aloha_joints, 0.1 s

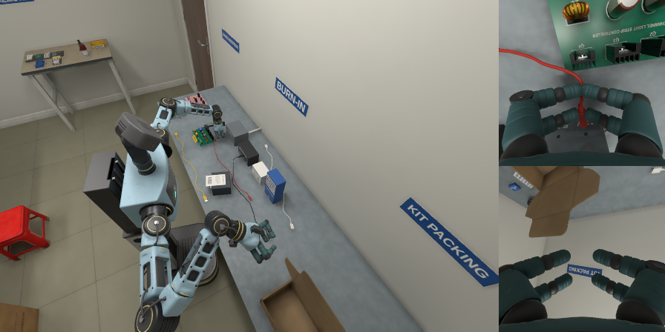R joints 73 91 -39 133 66 -86 -42, 464 -387 393, 77 -28 -58, 24 96 -14, 25, tips 19 -20 109, 19 20 109, -19 20 109, -19 -20 109. L joints 77 87 -100 82 93 -68 -90, 387 568 25, 0 0 -100, -10 100 0, 0, tips 19 5 108, 19 -7 108, -19 -11 108, -19 11 108. Torso joints 684. Base. Camera 311 -620 1146, 16 61 -78, 97 -23 2
[1.352, 1.526, -1.737, 1.428, 1.614, -1.187, -1.577, 0.00, 0.019, 0.005, 0.108, 0.019, -0.007, 0.108, -0.019, -0.011, 0.108, -0.019, 0.011, 0.108, 1.266, 1.596, -0.684, 2.328, 1.145, -1.503, -0.731, 0.22, 0.019, -0.020, 0.109, 0.019, 0.020, 0.109, -0.019, 0.020, 0.109, -0.019, -0.020, 0.109, 0.684, 0.000, 0.000, 0.000]

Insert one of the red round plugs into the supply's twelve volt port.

[1.352, 1.496, -1.732, 1.386, 1.621, -1.191, -1.588, 0.00, 0.019, -0.003, 0.101, 0.019, 0.006, 0.098, -0.019, 0.001, 0.099, -0.019, -0.001, 0.099, 1.266, 1.597, -0.684, 2.329, 1.146, -1.502, -0.731, 0.22, 0.019, -0.020, 0.108, 0.019, 0.020, 0.109, -0.019, 0.020, 0.109, -0.019, -0.021, 0.109, 0.684, 0.000, 0.000, 0.000]
